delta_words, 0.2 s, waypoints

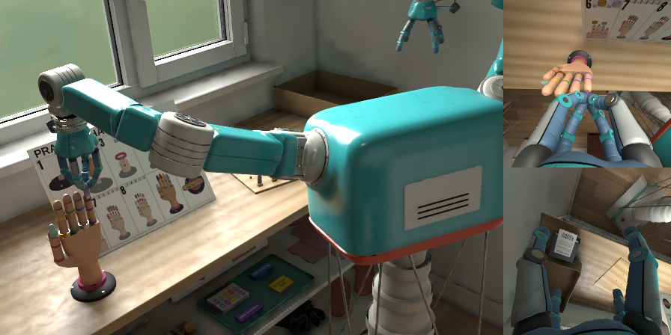R 468 469 1642, 0 100 0, -94 0 -35, 126, tips 0 -73 123, 72 0 123, 0 72 123, -72 0 123. L -381 540 1019, -1 100 0, 0 0 100, 0, tips 0 5 121, 6 0 122, 0 -7 122, -7 0 122. Base. Camera 797, -3 46 89, 100 7 0

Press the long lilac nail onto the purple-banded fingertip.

R right 0 L left 1 down 2 away 1t500472474i461499452m500540453r539499454 B500500500
